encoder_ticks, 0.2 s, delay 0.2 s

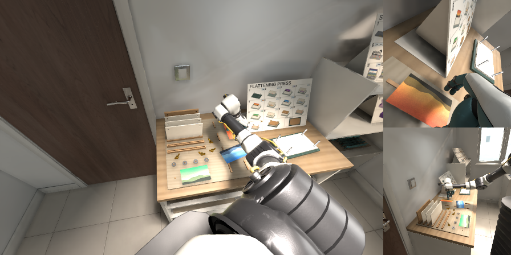R joints 15 45 68 16 -96 105, 346 -641 63, 8 13 -99, -52 -84 -16, 72, tips 15 3 124, 24 90 126, 6 90 126, -10 40 66, -21 39 60. Torso joints 424. Base. Head -40 46. Camera 54 -58 707, 53 -44 -72, -64 -77 0
2214,2558,2825,2230,953,3248,72,15,3,124,24,90,126,6,90,126,-10,40,66,-21,39,60,424,0,0,2048,1593,2572

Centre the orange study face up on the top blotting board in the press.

2353,2501,2607,2133,1058,3168,72,15,3,124,24,90,125,6,90,126,-10,41,66,-21,39,60,424,0,0,2048,1593,2572
